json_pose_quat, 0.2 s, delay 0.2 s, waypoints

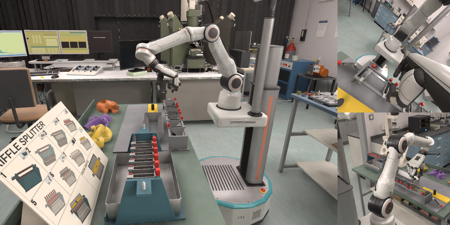R 480 119 155, -7 3 -100, -99 -10 7, 12, tips 24 42 154, 25 90 157, 9 62 106, -14 57 94, -30 55 85. Base. Camera 546 1415 509, -5 -94 -35, -100 5 1
{"arm": {"position": [0.480, 0.119, 0.155], "rotation": [0.013, 0.739, -0.672, -0.036], "gripper": 0.012, "thumb": [0.024, 0.042, 0.154], "index": [0.025, 0.090, 0.157], "middle": [0.009, 0.062, 0.106], "ring": [-0.014, 0.057, 0.094], "little": [-0.030, 0.055, 0.085]}, "base": [0.000, 0.000, 0.000]}

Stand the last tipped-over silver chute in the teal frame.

{"arm": {"position": [0.471, 0.066, 0.148], "rotation": [-0.015, 0.578, -0.809, -0.104], "gripper": 0.013, "middle": [0.009, 0.063, 0.105], "ring": [-0.014, 0.057, 0.093], "little": [-0.030, 0.055, 0.084]}}
